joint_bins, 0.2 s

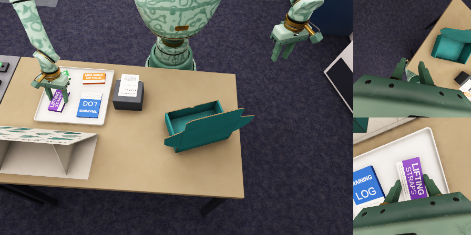R joints 40 89 -88 95 62 -26 61, 310 -571 782, 30 -11 -95, -35 -94 0, 57. L joints 116 57 -105 113 125 -101 91, 462 277 1089, 14 2 -99, 10 -99 0, 34. Torso joints 363. Base. Camera 971 -241 1745, -44 15 -88, 20 98 6

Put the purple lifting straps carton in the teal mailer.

129 133 130 133 131 125 127 107 128 128 128 128 128 128 128 79 128 128 128 128
